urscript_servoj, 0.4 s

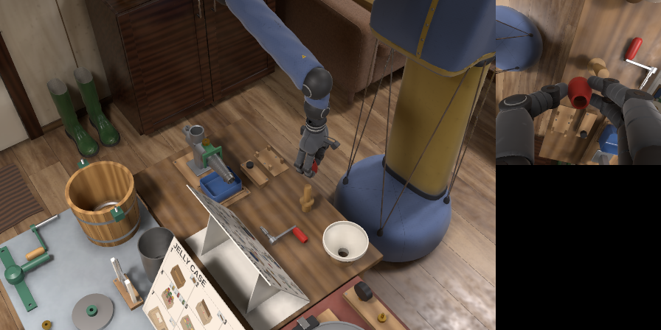R joints 90 18 -105 108 -75 -5 170, 647 39 174, 0 1 -100, 99 17 0, 28, tips 0 -26 176, 15 23 177, -15 26 178. Torso joints 809. Base. Camera 1586 858 1621, -41 -51 -76, -75 66 -3
servoj([1.5723, 0.3130, -1.8401, 1.8839, -1.3065, -0.0846, 2.9613])
rq_move(208)
set_thumb([0.000, -0.026, 0.176])
set_index([0.015, 0.023, 0.177])
set_middle([-0.015, 0.026, 0.178])
set_torso([0.809])
set_base([0.000, 0.000, 0.0000])

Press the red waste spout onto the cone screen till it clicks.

servoj([1.4802, 0.3558, -1.9024, 1.8363, -1.2426, -0.1755, 2.9429])
rq_move(233)
set_thumb([0.000, -0.005, 0.168])
set_index([0.015, 0.008, 0.172])
set_middle([-0.015, 0.007, 0.172])
set_torso([0.810])
set_base([0.000, 0.000, 0.0003])
